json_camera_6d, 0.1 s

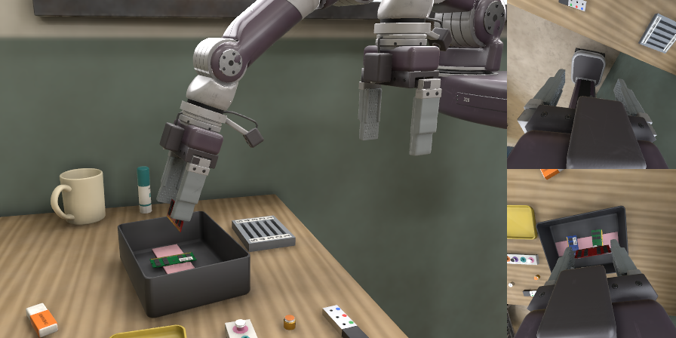R -120 52 701, -32 94 11, -44 -25 86, 69. L 193 -43 638, 0 96 27, -42 -24 88, 94. Camera 350, 0 -96 -27
{"right": {"position": [-0.120, 0.052, 0.701], "rotation": [-0.839, -0.227, -0.494, -0.441, -0.248, 0.863], "gripper": 0.069}, "left": {"position": [0.193, -0.043, 0.638], "rotation": [-0.910, 0.114, -0.399, -0.415, -0.245, 0.876], "gripper": 0.094}}

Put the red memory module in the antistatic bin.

{"right": {"position": [-0.127, 0.056, 0.699], "rotation": [-0.827, -0.263, -0.497, -0.440, -0.248, 0.863], "gripper": 0.065}, "left": {"position": [0.193, -0.043, 0.638], "rotation": [-0.910, 0.113, -0.399, -0.415, -0.245, 0.876], "gripper": 0.094}}
